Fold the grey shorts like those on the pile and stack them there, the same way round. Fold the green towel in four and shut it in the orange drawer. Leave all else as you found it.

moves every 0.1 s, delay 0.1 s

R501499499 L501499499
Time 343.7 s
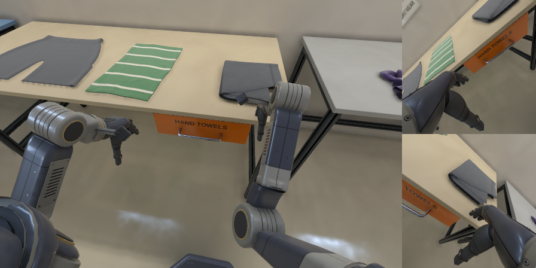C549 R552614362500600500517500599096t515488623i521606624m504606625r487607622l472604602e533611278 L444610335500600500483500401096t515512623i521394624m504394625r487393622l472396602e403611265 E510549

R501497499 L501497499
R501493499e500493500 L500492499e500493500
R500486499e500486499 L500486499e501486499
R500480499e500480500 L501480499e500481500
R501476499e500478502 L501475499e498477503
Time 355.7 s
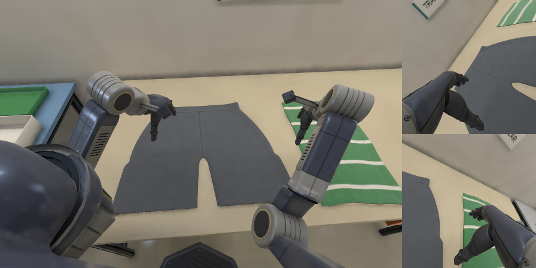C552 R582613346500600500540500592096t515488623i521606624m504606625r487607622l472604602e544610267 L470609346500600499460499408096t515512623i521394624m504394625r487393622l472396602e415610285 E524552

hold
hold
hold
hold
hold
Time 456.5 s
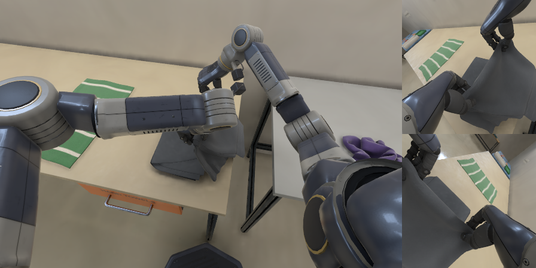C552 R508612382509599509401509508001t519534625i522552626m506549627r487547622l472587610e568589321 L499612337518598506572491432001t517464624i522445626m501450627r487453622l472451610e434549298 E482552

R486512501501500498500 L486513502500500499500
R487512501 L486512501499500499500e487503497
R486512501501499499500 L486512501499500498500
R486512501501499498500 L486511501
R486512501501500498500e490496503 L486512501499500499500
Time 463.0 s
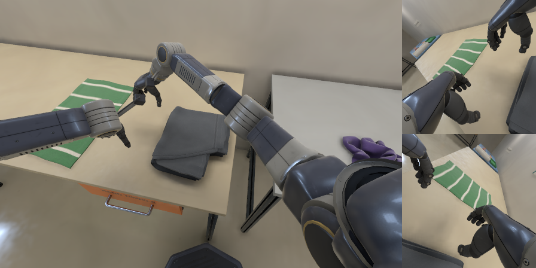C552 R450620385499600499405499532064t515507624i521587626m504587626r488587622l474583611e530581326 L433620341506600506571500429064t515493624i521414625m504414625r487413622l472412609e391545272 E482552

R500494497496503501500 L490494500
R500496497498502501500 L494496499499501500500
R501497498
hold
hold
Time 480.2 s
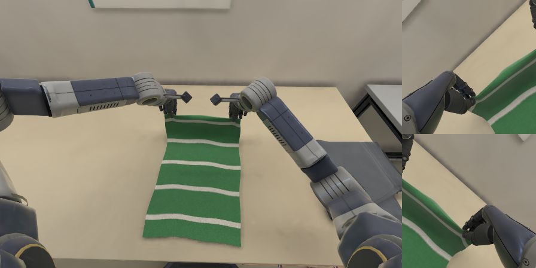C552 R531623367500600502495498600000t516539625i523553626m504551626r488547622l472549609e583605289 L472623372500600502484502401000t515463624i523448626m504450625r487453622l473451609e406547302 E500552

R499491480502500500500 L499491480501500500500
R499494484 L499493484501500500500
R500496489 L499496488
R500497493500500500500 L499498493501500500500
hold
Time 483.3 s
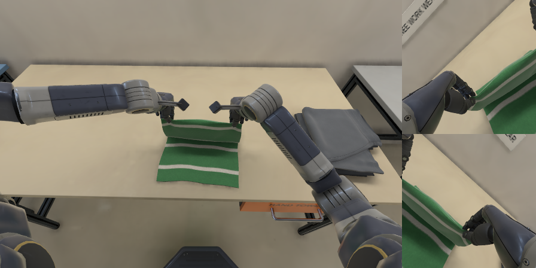C552 R530619358500600505495495600000t516539625i523553626m504551626r488547622l472549609e584608284 L472619362501600505484505401000t515462624i523448626m504450625r487453622l473451609e400543297 E500552

hold
hold
hold
hold
hold
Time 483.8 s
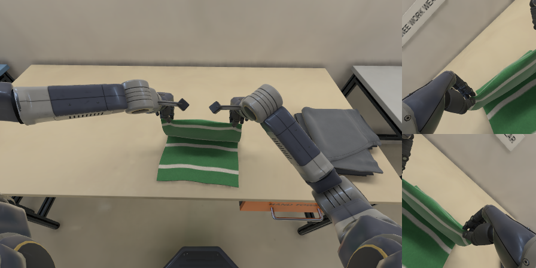C552 R530619358500600505495495600000t516539625i523553626m504551626r488547622l472549609e584608285 L472619362501600505485506401000t515462624i523448626m504450625r487453622l473451609e400543298 E500552

hold
hold
hold
R500501497 L500501497
R500503494501500500500 L499502494501500500500
R499504490 L499504490
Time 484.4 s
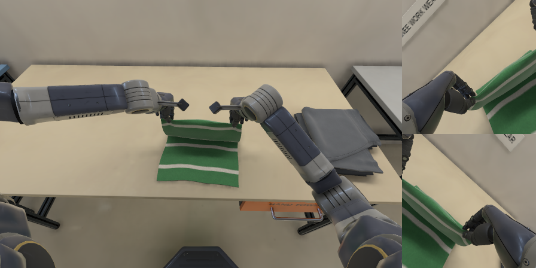C552 R530619358500600505495495600000t516539625i523553626m504551626r488547622l472549609e584608285 L472619362501600506485506401000t515462624i523448626m504450625r487453622l473451609e400544298 E500552

R499506487502500500500 L498507486502500500500
R499509484502500500500 L497509484
R499510482503500500500 L498510483502500499500
R499511482503500500500 L498511482503500499500e494511495
R498511483502500500500 L497511482
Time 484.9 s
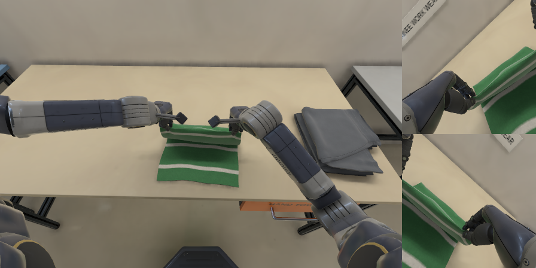C552 R529623351499600509495491599000t516539625i523553626m504551626r488547622l472549609e584614276 L471623355502600509485509402000t515462624i523448626m504450625r487453622l473451609e397548295 E500552

R498511483502500500500 L497511482502500500500
R498512483503500500500 L497512483503500500500
R498512483503500500500e494512471 L498513483503500500500
R498512483503500500500e493511469 L498513483503500500500
R499513483503500500500e489512465 L497513484503500499500
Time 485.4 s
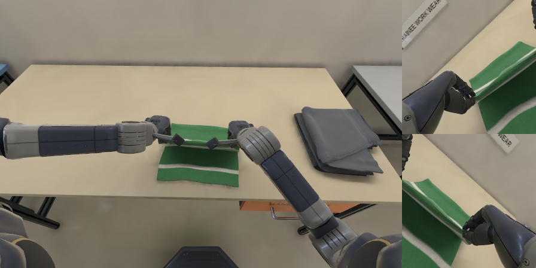C552 R528630342499599514495486599000t516539625i523553626m504551626r488547622l472549609e581622262 L469630346502599514485514402000t515462624i523448626m504449626r487453622l473451609e393556292 E500552

R498514484503500500500e485513462 L497514484503500499500
R498514485504500500500e488508464 L497514484504500500500
R498513486504500500500e503501473 L497515485504500500500
R498514486504500500500e521494486 L498515485504500499500
R499516485504500500500e531489493 L499515486504500499500
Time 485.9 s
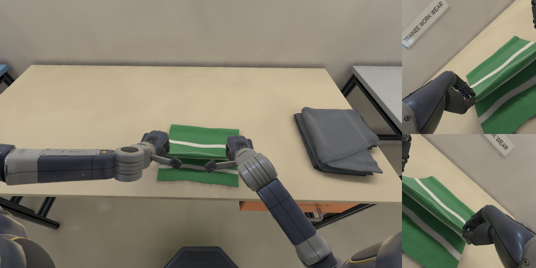C552 R527638334499598521495479598000t516540625i523553626m504551626r488547622l472549609e576627244 L468638338503598521485521403000t515462624i523448626m504449626r487453622l473451609e389567286 E500552

R499517485504500500500e529488495 L499515487504500500500
R499516486503500500500 L499515487504500500500
R499515487503499500500e523488501 L499514488503500500500
R500512489503499500500e522487505 L499512490503500499500
R500509493502500500500e515492504 L500510493
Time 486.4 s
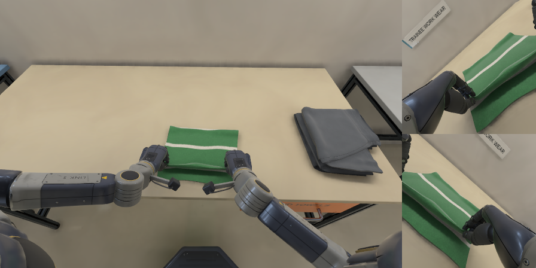C552 R526647327499596529495471596000t516540625i523553626m504551626r488547622l472549609e591620242 L467646331504596528485528405000t515462624i523448626m504449626r487453622l473451609e388578280 E500552

R500506496 L500507495502500500500
R500503497501500500500
hold
hold
L500500499
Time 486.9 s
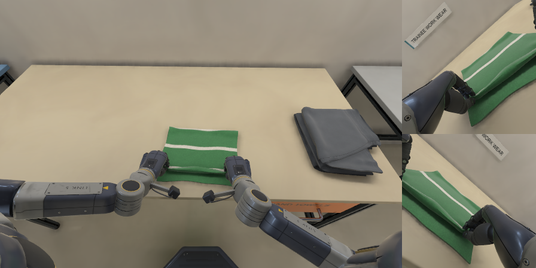C552 R526650325499595531495469595000t516540625i523553626m504551626r488547622l472549609e595617243 L467650330505595531485531406000t515462624i523448626m504449626r487453622l473451609e388581277 E500552

Rt503533484i496480491m501491495l500501500 Li496520491l499500500
R500500500499500500500t502521491i497490496m501499498r499508501l498507501 L500500499499500500500t502481492i498510496m500501498r499493501l498494501
R501499500497500500500t500496498i499509500m501509499r498524503l497517502 L500499499497500500500t500504499i499490500m500489500r498477503l497480501
R501498500496500500500t499479499i499520499m501523501r499530501l500528500 L500498500496500501500t499521501i499481500m500477501r499470501l500473500
R501497501494500500500t499474500i499520499m500520500r501518499 L500497501494500501500t499524501i499478500m500480500r501482499
R500498502493500500500i499517498r502507498 L500497502493500501500i499484498m500487499r502493498
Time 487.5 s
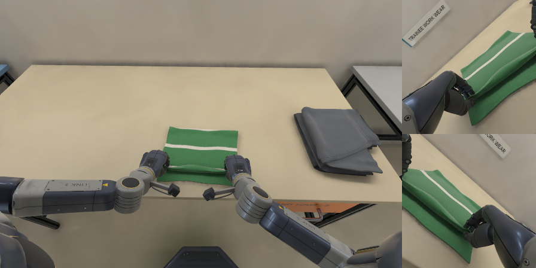C552 R526649325499596528495472596003t516539624i522558627m504556625r486562624l470560611e594618243 L467650330505596528485528405004t515463623i522444626m504443625r486438624l470439611e388580278 E500552

R500498501492500500500t500492500i500508499m500508499r501504498l501505499 L501497502492500502500t500507499i499491499m500493499r501496498l501494499
R500498501491500499500i500503500m500505500 L501498501491500502500t500501500e506482517
R500498501491500499500m500503500 L500499501491500501500
R500499502491500500500 L500499502492500501500
R501499502492500500500 L500499502492501502500
